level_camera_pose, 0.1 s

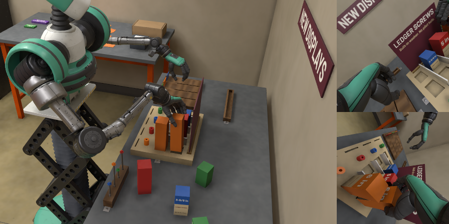R 76 836 1178, 45 87 -18, 20 10 97, 47, tips 16 14 124, 21 76 126, 4 76 125, -12 76 122, -28 72 109. L 100 823 1537, 22 97 -10, -88 24 41, 28, tips 15 -25 124, 21 -68 125, 4 -68 125, -12 -69 122, -28 -71 110. Base. Camera 1804, 3 56 83, 100 -5 0
R519709545545587482520510597047t500500500i500500500m500500500r500500500l500500500 L525706634522597490412524541028t500500500i500500500m500500500r500500500l500500500 B500500500

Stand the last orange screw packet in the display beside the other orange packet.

R519710545548586482517511598032t499522496i499487498m500492498r499497499 Lt501500500
